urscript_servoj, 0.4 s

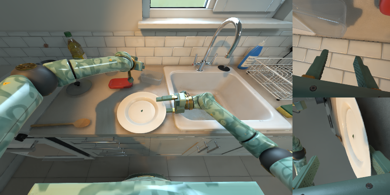R joints 30 40 -38 103 132 -62 -146, 435 -73 982, 5 97 -22, 0 -22 -97, 91. L joints 91 19 -98 72 55 -44 69, 713 44 1038, 77 -30 -57, 37 93 0, 51. Torso joints 356. Camera 138 -1 1389, 65 0 -76, -1 -100 0
servoj([0.5198, 0.7058, -0.6557, 1.7895, 2.3005, -1.0891, -2.5479]) # right
rq_move(44) # right
servoj([1.5955, 0.3328, -1.7032, 1.2579, 0.9647, -0.7751, 1.2034]) # left
rq_move(137) # left
set_torso([0.356])

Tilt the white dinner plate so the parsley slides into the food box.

servoj([0.5156, 0.7064, -0.6551, 1.7905, 2.3006, -1.0883, -2.5490]) # right
rq_move(116) # right
servoj([1.5954, 0.3331, -1.7029, 1.2591, 0.9639, -0.7757, 1.2043]) # left
